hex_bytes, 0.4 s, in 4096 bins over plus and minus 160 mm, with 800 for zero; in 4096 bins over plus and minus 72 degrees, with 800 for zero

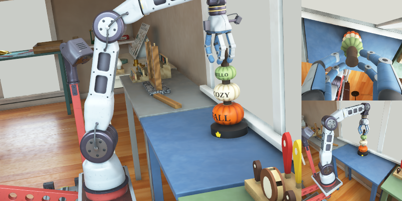R 214 241 1385, 0 100 0, 38 0 -93, 37, tips 19 -26 147, 18 27 147, -18 23 146, -18 -23 146. Camera 512, -3 25 97, 99 11 0

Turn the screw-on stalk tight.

7F480A7F8800800820EEB8008538008007B87FD8007AC80380084A800
